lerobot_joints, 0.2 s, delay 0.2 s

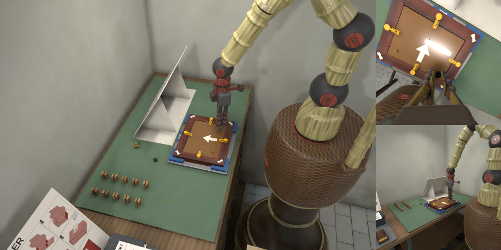R joints 23 -3 41 115 0 27 -33, 388 -149 95, -1 0 -100, 17 -99 0, 15. Torso joints 297. Base. Camera 576 845 1035, -3 -72 -69, -100 7 -3
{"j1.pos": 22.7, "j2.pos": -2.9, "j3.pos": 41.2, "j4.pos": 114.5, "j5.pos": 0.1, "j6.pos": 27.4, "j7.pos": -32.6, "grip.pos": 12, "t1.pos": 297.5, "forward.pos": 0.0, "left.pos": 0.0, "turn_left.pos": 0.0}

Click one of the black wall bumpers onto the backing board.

{"j1.pos": 22.9, "j2.pos": -2.8, "j3.pos": 41.4, "j4.pos": 114.6, "j5.pos": 0.1, "j6.pos": 27.0, "j7.pos": -32.8, "grip.pos": 0, "t1.pos": 297.5, "forward.pos": 0.0, "left.pos": -0.1, "turn_left.pos": 0.0}
